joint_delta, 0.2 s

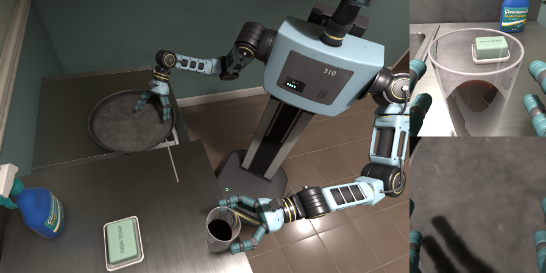R joints -30 14 61 121 -118 84 -132, 301 -516 39, 61 6 -79, 10 -100 0, 112, tips 19 -66 131, 19 66 131, -19 66 131, -19 -66 131. L joints 44 22 -50 89 -125 26 -99, 628 -51 182, 63 -75 -21, -77 -64 0, 93, tips 19 54 131, 19 -55 131, -19 -55 131, -19 55 131. Torso joints 713. Camera 850 -74 785, -58 -21 -79, -45 89 10

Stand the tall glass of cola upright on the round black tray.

R475438494559486493496500i500500500m500500500r500500500 L503488490474506484486493t500496500i500504500m500504500r500496500
